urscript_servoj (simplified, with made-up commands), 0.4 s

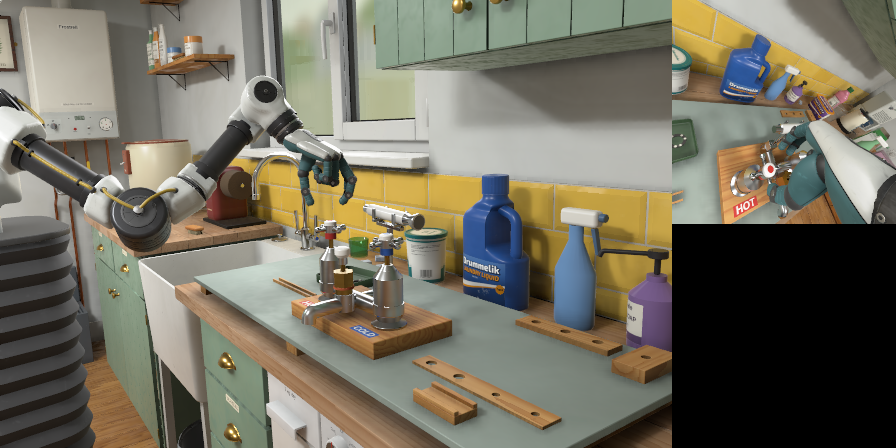R joints 38 38 94 8 -102 39, 507 -527 271, 3 -3 -100, 63 -78 4, 51, tips 15 14 124, 24 79 125, 6 79 125, -10 42 64, -22 39 57. Torso joints 455. Base. Camera -172 -1388 416, 62 76 -18, 77 -64 -4
servoj([0.6602, 0.6633, 1.6322, 0.1451, -1.7848, 0.6833])
rq_move(121)
set_thumb([0.015, 0.014, 0.124])
set_index([0.024, 0.079, 0.125])
set_middle([0.006, 0.079, 0.125])
set_ring([-0.010, 0.042, 0.064])
set_little([-0.022, 0.039, 0.057])
set_torso([0.455])
set_base([0.000, 0.000, 0.0000])

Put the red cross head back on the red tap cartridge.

servoj([0.6693, 0.7704, 1.8212, 0.4367, -1.8924, 0.5588])
rq_move(122)
set_index([0.023, 0.079, 0.126])
set_middle([0.007, 0.079, 0.126])
set_ring([-0.010, 0.041, 0.065])
set_little([-0.022, 0.039, 0.059])
set_base([0.000, 0.000, 0.0001])
